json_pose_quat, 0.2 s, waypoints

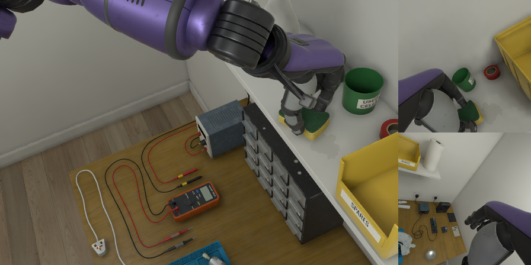R 551 103 185, 0 0 -100, 100 0 0, 168, tips 26 -19 216, 37 182 218, 7 183 219, -22 184 213, -49 181 180. L 745 839 32, 2 0 -100, -45 -89 -1, 23, tips 27 -47 218, 26 -116 220, 11 -76 125, -17 -70 112, -37 -69 101. Camera 831 221 745, -32 55 -77, 92 36 -13
{"right": {"position": [0.551, 0.103, 0.185], "rotation": [0.000, -0.707, -0.707, 0.001], "gripper": 0.168, "thumb": [0.026, -0.019, 0.216], "index": [0.037, 0.182, 0.218], "middle": [0.007, 0.183, 0.219], "ring": [-0.022, 0.184, 0.213], "little": [-0.049, 0.181, 0.180]}, "left": {"position": [0.745, 0.839, 0.032], "rotation": [0.003, -0.973, 0.232, -0.009], "gripper": 0.023, "thumb": [0.027, -0.047, 0.218], "index": [0.026, -0.116, 0.220], "middle": [0.011, -0.076, 0.125], "ring": [-0.017, -0.070, 0.112], "little": [-0.037, -0.069, 0.101]}}

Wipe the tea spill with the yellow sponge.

{"right": {"position": [0.552, 0.103, 0.184], "rotation": [-0.001, -0.707, -0.707, 0.000]}, "left": {"position": [0.741, 0.844, 0.030], "rotation": [0.004, -0.973, 0.230, -0.003], "gripper": 0.008, "thumb": [0.026, -0.051, 0.217], "index": [0.026, -0.110, 0.219], "middle": [0.010, -0.076, 0.126], "little": [-0.036, -0.069, 0.102]}}
